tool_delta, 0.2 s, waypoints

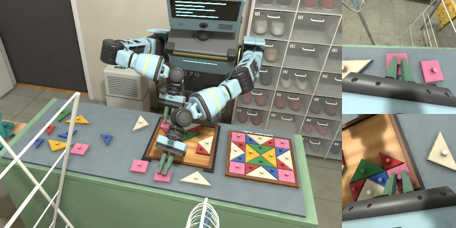R -4 812 1031, -18 87 -46, -93 0 37, 16. L -20 817 737, -32 70 -64, -90 -1 44, 11. Base. Camera 858, 1 60 80, 100 -1 0

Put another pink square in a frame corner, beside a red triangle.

R503500495500500500500 L504500496501500501498 B500500500
